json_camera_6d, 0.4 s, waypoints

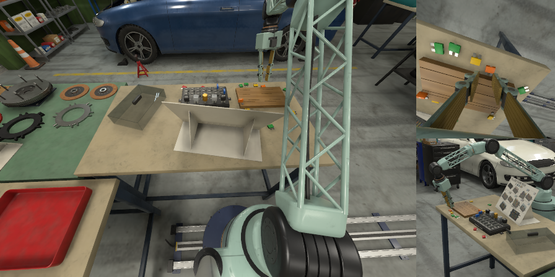R 370 -403 917, 10 83 56, 97 -21 13, 35. Camera 583, 0 -58 -82
{"arm": {"position": [0.370, -0.403, 0.917], "rotation": [-0.225, -0.525, 0.821, 0.969, -0.206, 0.134], "gripper": 0.035}}

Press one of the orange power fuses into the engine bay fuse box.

{"arm": {"position": [0.383, -0.397, 0.933], "rotation": [-0.143, -0.560, 0.816, 0.989, -0.119, 0.092], "gripper": 0.035}}
